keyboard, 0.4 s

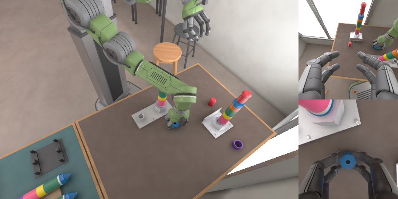R 141 726 339, 0 100 1, 96 0 27, 15, tips 20 -16 146, 18 16 146, -18 17 145, -18 -17 146. L 240 438 652, 40 74 -53, -80 0 -60, 44, tips 18 30 147, 18 -30 146, -18 -30 146, -18 30 147. Camera 747, 1 83 55, 100 -1 0

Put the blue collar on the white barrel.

R> d26 r63 s10 q23 x15 index 0 -2 -2 middle 0 -2 -1 ring 0 1 -1
